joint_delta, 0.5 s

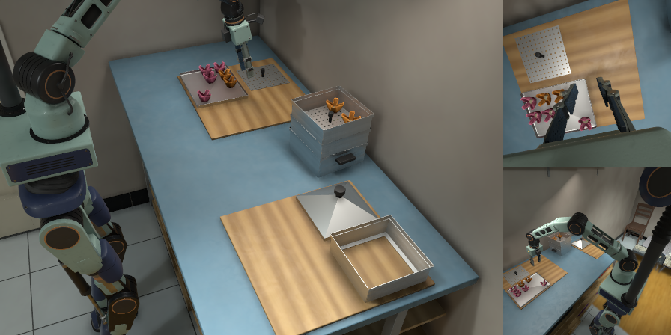R joints -33 52 -16 71 10 48 17, 654 253 993, 21 0 -98, 2 -100 0, 47. Torso joints 446. Base. Camera 118 -1148 1822, 28 71 -65, 93 -37 0

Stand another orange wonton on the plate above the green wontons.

R424587504409503541606500 B500500500
